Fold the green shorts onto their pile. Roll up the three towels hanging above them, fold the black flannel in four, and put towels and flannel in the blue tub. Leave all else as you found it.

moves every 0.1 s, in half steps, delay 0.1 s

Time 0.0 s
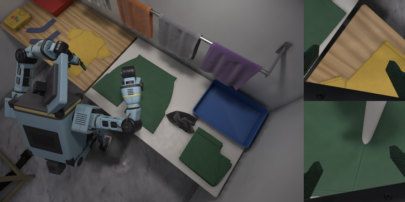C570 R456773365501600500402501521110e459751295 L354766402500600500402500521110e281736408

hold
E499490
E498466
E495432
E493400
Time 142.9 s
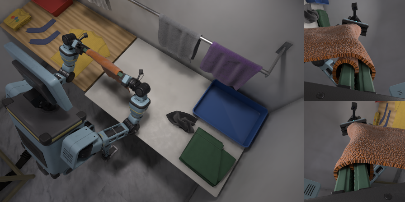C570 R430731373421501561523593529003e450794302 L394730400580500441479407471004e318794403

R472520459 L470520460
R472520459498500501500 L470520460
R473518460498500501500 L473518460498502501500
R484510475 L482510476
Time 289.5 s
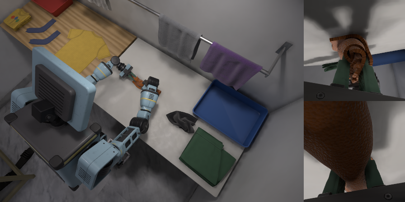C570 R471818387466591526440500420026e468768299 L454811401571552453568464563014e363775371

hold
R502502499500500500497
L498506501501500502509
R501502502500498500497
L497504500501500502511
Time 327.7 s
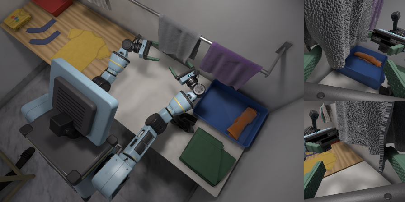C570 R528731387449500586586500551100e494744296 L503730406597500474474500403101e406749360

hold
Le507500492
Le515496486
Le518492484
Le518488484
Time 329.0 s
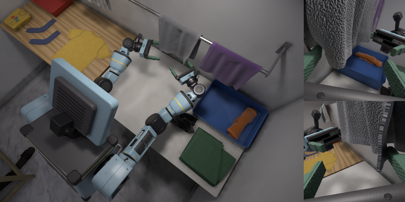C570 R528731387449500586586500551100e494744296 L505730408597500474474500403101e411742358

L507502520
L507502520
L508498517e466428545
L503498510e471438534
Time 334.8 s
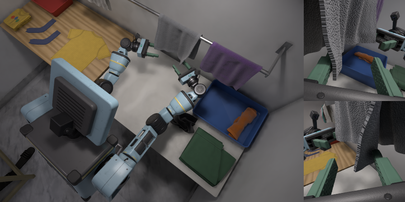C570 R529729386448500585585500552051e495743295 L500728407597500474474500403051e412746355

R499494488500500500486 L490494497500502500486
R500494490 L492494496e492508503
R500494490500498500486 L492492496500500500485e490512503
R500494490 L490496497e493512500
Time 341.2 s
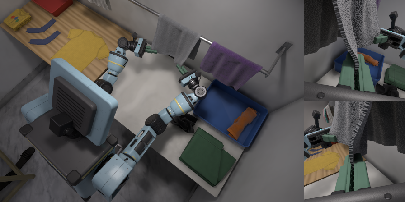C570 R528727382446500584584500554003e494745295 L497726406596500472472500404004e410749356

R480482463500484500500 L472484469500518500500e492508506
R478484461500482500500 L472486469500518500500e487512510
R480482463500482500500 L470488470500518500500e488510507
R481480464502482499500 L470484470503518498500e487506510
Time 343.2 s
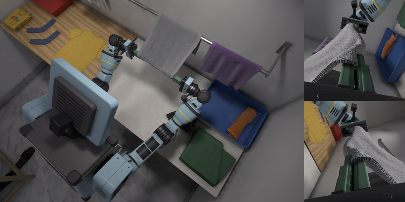C570 R514715358420500560496400494003e505752283 L478715386580500440505600506004e401755361

R496500495557500460500 L498500497557500460500
R498500497557500460500 L496500495557500460500
R499500498557500460500 L498500497557500460500
R499500498557500460500 L499498498556502458500
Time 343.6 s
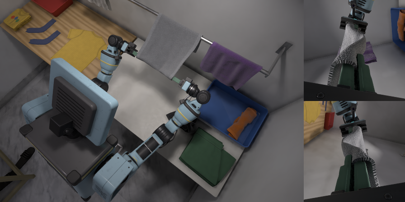C570 R514715358420500560466417455003e504753283 L478715385580500440534582545004e400756361

R500500500557500460500 L500500500556502458500
R500500500558502457500 L500500500557500460500
R500500500558502457500 L500500500557500460500
R500500500557500460500 L500500500557500460500
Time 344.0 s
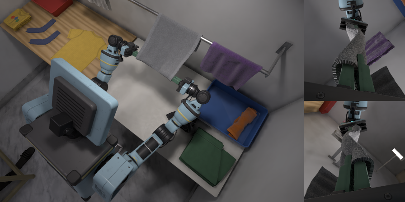C570 R514715358420500560447451430003e504753283 L478715385580500440552549570004e399756362

R502500499557500460500 L500500500556500458500
R500500500557500460500 L500500500556500458500
R500500500556500458500 L500500500557500460500
R500498500558500457500 L500500500557500460500e504500499
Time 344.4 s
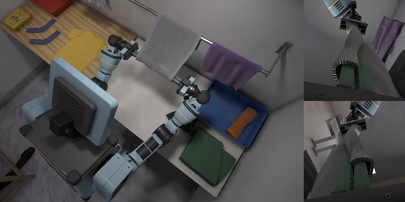C570 R514715358420500560440501420003e504753283 L478715385580500440560499580004e399757362

R500500500559500458500 L500500500556500458500
R500502500557500460500 L500500500556500458500
R500498500554500462500 L500498500556500461500
R500500500552500463500 L500500500552500463500
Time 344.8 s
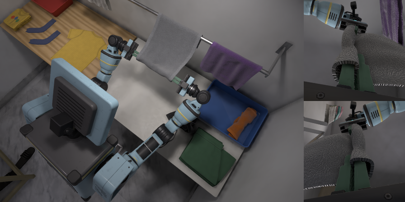C570 R514715358420500560448551431003e504753283 L478715385580500440552449569004e399757362

R500500500552500463500 L500500500550500463500
R500500500550502463500 L500500500550500463500
R500500500550502463500 L500500500551500464500
R500500500552500463500 L500500500551500464500
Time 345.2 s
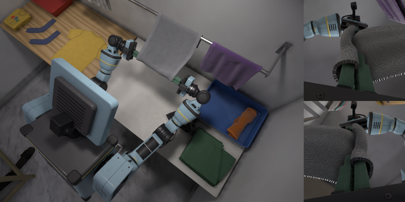C570 R514715358420500560467584456003e504753283 L478715385580500440532416544004e398757363

R500500500552500463500 L500500500550500463500
R500500500551500464500 L500500500550500463500
R500500500551500464500 L500500500552500463500
R500500500550500463500 L500500500551500464500
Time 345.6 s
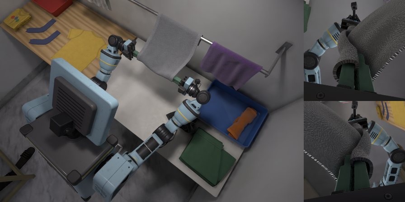C570 R514715358420500560493599492003e504753283 L478715385580500440506401509004e398757363

R500500500550500463500 L500500500550500463500
R500500500549500466500 L500500500546500465500
R500500500532500479500 L500500500529500478500
L498500501511500492500
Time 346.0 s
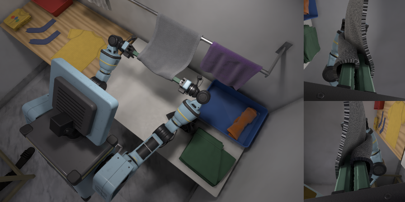C570 R514715358420500560519595526003e504753283 L478715385580500440481405475004e397757364

hold
hold
hold
hold
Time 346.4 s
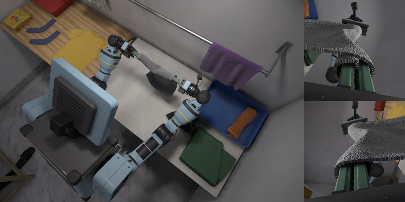C570 R514715358420500560520594527003e504753283 L478715385580500440479406473004e397757364

hold
hold
hold
hold
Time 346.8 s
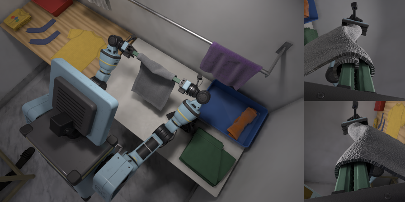C570 R514715358420500560520594527003e504753283 L478715385580500440479406473004e397757364

hold
hold
hold
hold
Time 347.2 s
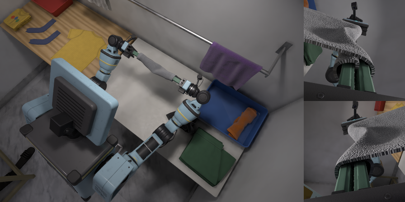C570 R514715358420500560520594527003e504753283 L478715385580500440479406473004e397757364

hold
hold
hold
hold
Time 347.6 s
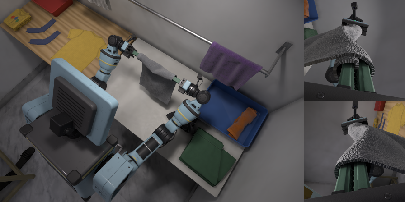C570 R514715358420500560520594527003e504753283 L478715385580500440479406473004e397757364

hold
hold
hold
hold
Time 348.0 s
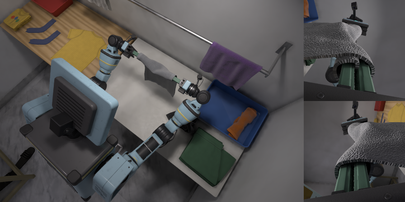C570 R514715358420500560520594527003e504753283 L478715385580500440479406473004e397757364

hold
hold
hold
hold
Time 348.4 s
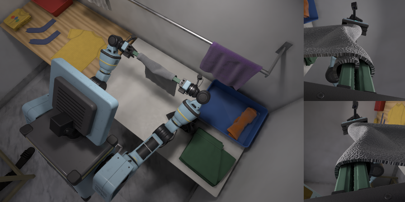C570 R514715358420500560520594527003e504753283 L478715385580500440479406473004e397757364

hold
hold
hold
hold
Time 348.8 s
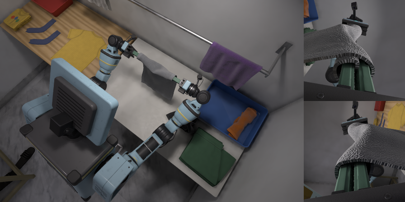C570 R514715358420500560520594527003e504753283 L478715385580500440479406473004e397757364

hold
hold
hold
hold
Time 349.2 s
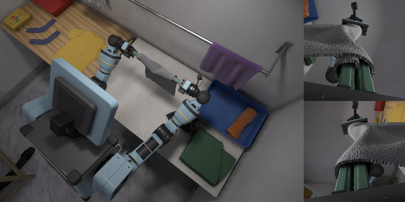C570 R514715358420500560520594527003e504753283 L478715385580500440479406473004e397757364

hold
hold
hold
hold
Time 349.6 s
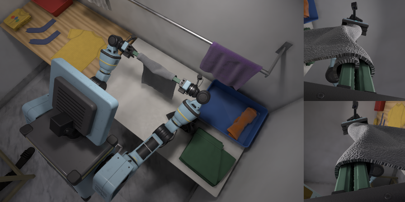C570 R514715358420500560520594527003e504753283 L478715385580500440479406473004e397757364

hold
hold
hold
hold
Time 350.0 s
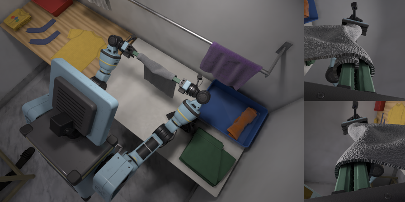C570 R514715358420500560520594527003e504753283 L478715385580500440479406473004e397757364

hold
hold
hold
hold
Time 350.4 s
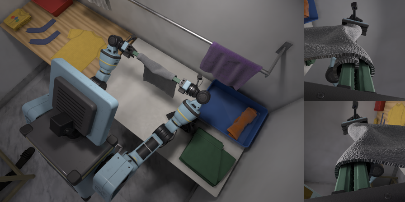C570 R514715358420500560520594527003e504753283 L478715385580500440479406473004e397757364

hold
R482502486497500500500 L479502488498500504500
R462504473493500500500e492542479 L458506477496500508500
R452506469491500502500e491548474 L448508471497500510500
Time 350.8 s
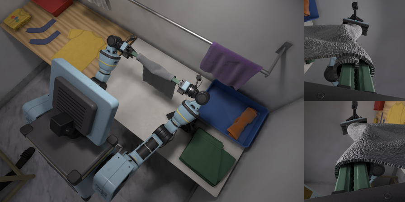C570 R511716356420501560520595525003e504755283 L475716383580501440481405474004e396758363

R452506469491500502500 L450504473496500508500e483532488
R454508472490500503500 L451506474494500509500e483530488
R454508472488500501500 L451508474494500509500e480530490
R454506469490500500500 L448506474496500508500
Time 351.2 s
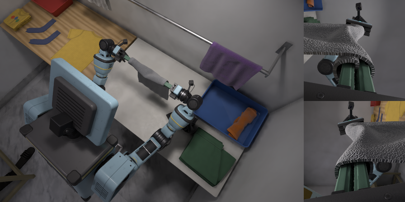C570 R500717349420505560519597517003e499766277 L462717377580505441489403477004e391768360

R454506469491500502500e493530478 L448506474496500508500e466526501
R456506471490500503500e503526468 L451506474496500511500e453524508
R456506471488500501500e501524472 L452508473496500511500e458522504
R454506469488500501500 L453508470494500509500e465524496
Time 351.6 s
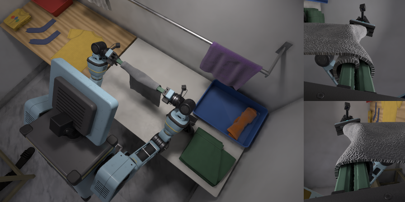C570 R491719344421508560517598510003e498771273 L453719372580508441495402480004e384772361

R454510469490502503500 L453510470494498509500e458524497
R454510469490504503500 L453508468494498509500e447522502
R456510468490504503500 L453508468494496509500e450522500
R456510468490504503500 L454510469494496509500
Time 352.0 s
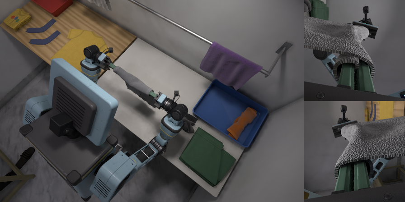C570 R480720337422511561516599503003e495777269 L442721366581511442502401484004e375777361

R456508468488504501500 L456508468494498509500
R456508468488504501500 L456508468494498509500
R455510466490502503500 L454510469494496509500
R453510468490502503500 L453510468494496509500
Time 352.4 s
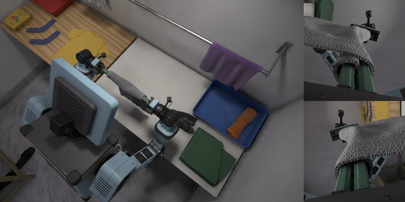C570 R471723330424515563514599494003e493782264 L433723359581515444510401488004e367782359

R454508469490504503500 L453510468494496509500
R456510468490504503500 L454510469494496509500
R455510466488504504500e484514489 L454510469494496509500e452510493
R454508469487504502500e484512492 L454508469494498509500e439506498
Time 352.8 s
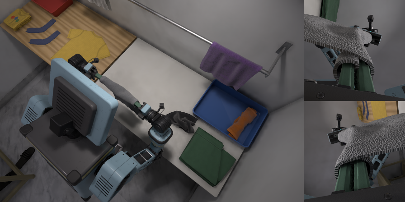C570 R461725323425518564512598486003e490786260 L423725352582518446517402493004e359785357

R457508472488502501500 L458508471494498509500e445504496
R474506482 L474506482
R492504493498500501500
R502500499
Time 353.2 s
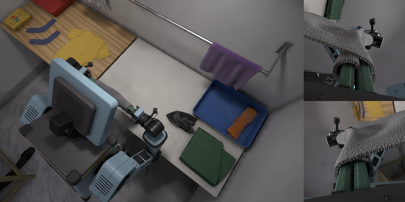C570 R453726318426521564510597480003e487788259 L415727347582521447522402496004e349786356

hold
R500500500
L499500498
hold
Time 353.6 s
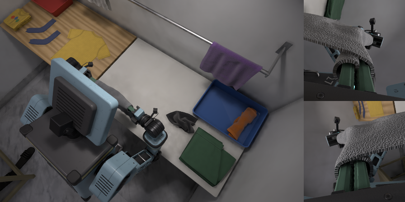C570 R453726318426520564510598480003e487788259 L415727347582521447522402496004e349786356

hold
hold
hold
R500516500497500500500 L500516500
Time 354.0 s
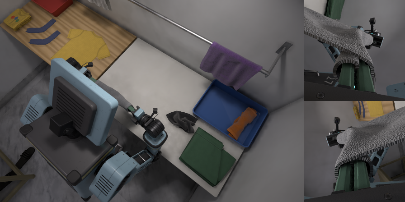C570 R453726319426520564510598481003e487788258 L415727347582521447522402496004e349786356

R500532500 L500532500
R500538500 L500538500498500501500
R501538502 L500538503
R511540514497500500500 L509540516500500503500
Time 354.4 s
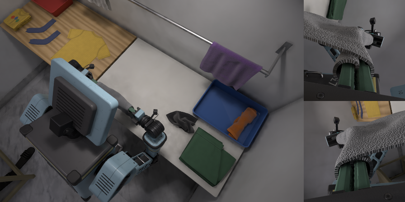C570 R453733319426521564510597480003e485791254 L415733347582521447522403496004e347790351

R520542527494500499500e487510490 L522542529499500506500
R526542535494500499500 L526542535500502507500
R526542535494498499500 L525542536500502507500
R525540534493498498500 L524542535
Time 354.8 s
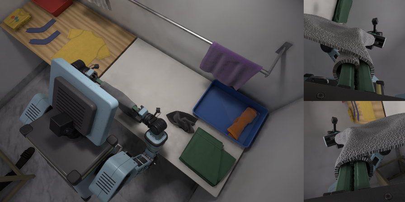C570 R458742324425523563511597477003e482794251 L420742353581523446525403496004e346792348

R525540534493500498500 L525542534499500506500
R524542535493500498500 L525542534500500507500
R526542535493500498500 L524540535500500507500e514498505
R526542535493500498500 L525540536500500507500
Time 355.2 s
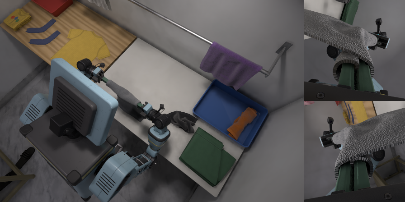C570 R463751332425527560512595473003e483793251 L425751360579527445529405496004e347791348

R526540535493502498500 L526540535500498507500
R525540536493504498500e500496510 L526540535502498506500
R526540535495504496500e500496513 L525540536502496506500
R525540534495502496500 L525540536502496509500
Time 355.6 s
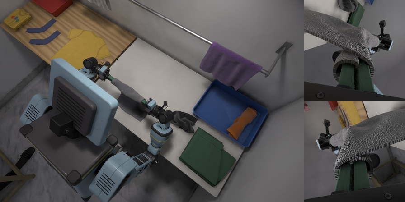C570 R469759340426531560513594468003e484792252 L431760368578531446534406496004e350790350

R526540535492502496500 L526542535502496509500
R525540536492504496500 L526540535502498506500
R525540536493504498500 L525540536502498506500
R526542535493504498500 L525540536500496507500
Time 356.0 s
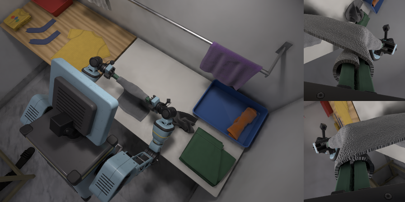C570 R475768347428535560515592464003e485791255 L437768376578535448539408495004e352789352

R526540535494502495500 L524540535500496507500
R525540534494502495500 L525540534500496507500
R526540535493504498500 L526540535502496509500
R524542535493506498500 L525542536502496506500
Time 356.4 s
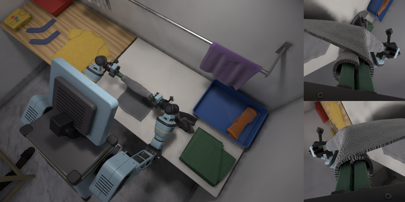C570 R481777355430540560516590459003e487788259 L443777383577539450544410496004e356787355

R522542533495506496500 L522542533502494506500
R524544532495506496500 L522542533502492506500
R524542532495506496500 L524542532501494504500
R525542534495508496500 L524544532501494504500
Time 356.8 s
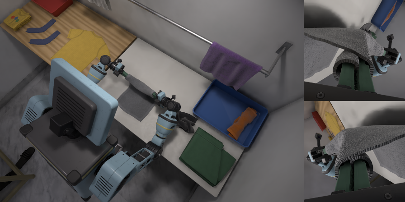C570 R486786362433543561516588455003e488786262 L448786391577543453547412497004e359784357

R525544534493508498500 L524542535502492506500
R522542533494506499500 L524542535502492506500
R522542533496506498500 L524542532501494504500
R524542532495508496500 L522542533501494504500
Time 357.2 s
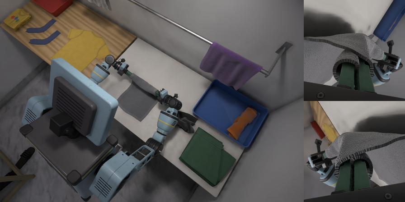C570 R491795369437546562515586452003e489783267 L453795398578546457550414499004e364782360

R525542534495508496500 L524542535502492506500
R524542535495506496500 L524544532500492507500
R524542535495506496500 L524542532499494506500
R524544532495508496500 L524542535501494504500
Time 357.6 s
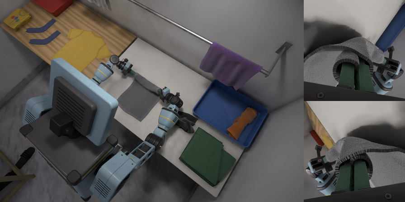C570 R498806377441550564514584448003e490776276 L459806406578549461554416502004e372775364

R522540529496506498500 L521538532502494506500
R513524518496504498500 L513524518
L505508506
R500502500
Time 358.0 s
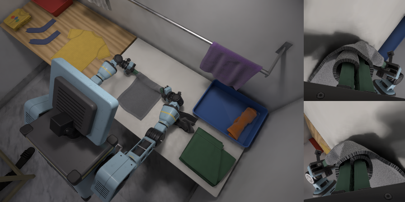C570 R501811381444552564513583445003e491770281 L463811410578551463556417503004e378769367

hold
hold
L500500500500498500504
L502500499500498500507
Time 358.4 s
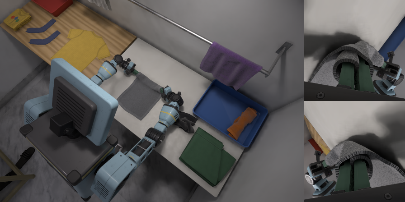C570 R501811381444552565514583445003e491770281 L463811410578551464556417503004e378769367

L502500499500500500500
L503500498
hold
hold
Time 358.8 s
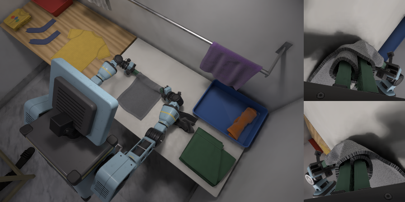C570 R501811381444552564513583445003e491770281 L463811410578551464556417503010e378770366

hold
L498500501
L489494506
L478488511
L472486513
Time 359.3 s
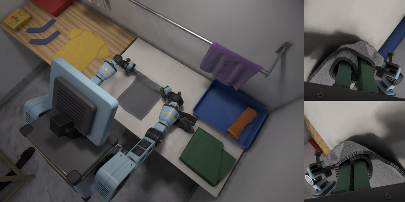C570 R501811381444552565513583445003e491770281 L462810410578551464556417503010e377770366

L472486513
L472486513
L472486513
L472486513
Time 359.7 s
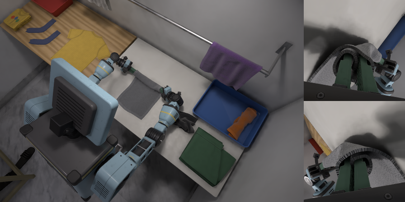C570 R501811381444552564513583445003e491770281 L456807413578551464556417503010e373771367

L474486512
L474488512
L474486512
L474486512
